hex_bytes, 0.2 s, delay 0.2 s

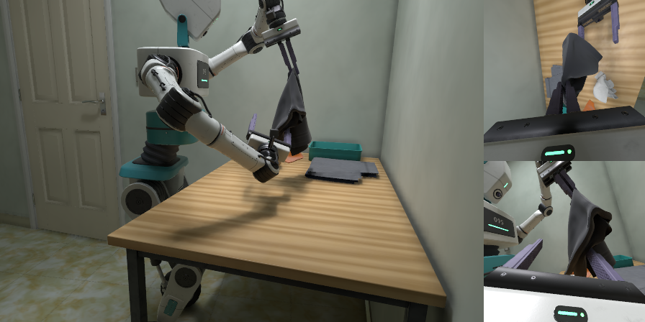R 103 118 1116, 12 -40 91, 94 34 2, 110. L 187 -61 1191, 37 93 -6, -91 37 15, 8. Base. Camera 1120, 0 22 98, 100 -2 0

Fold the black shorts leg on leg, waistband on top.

86C80881C88A8D88DF2D2800800800800800800F5A800800800
